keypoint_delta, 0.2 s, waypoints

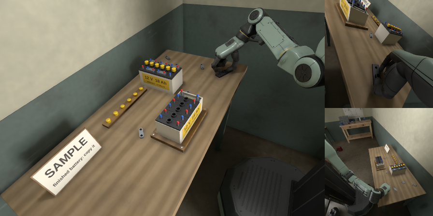R 263 527 771, 0 100 -3, -100 0 -5, 13, tips 22 34 129, 23 79 130, 8 53 89, -13 49 80. Base. Camera 539, -6 70 71, 100 9 0

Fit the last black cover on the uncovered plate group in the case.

R500500500496501500505501500t500502500i500498500m500500500r500500500 B500500500
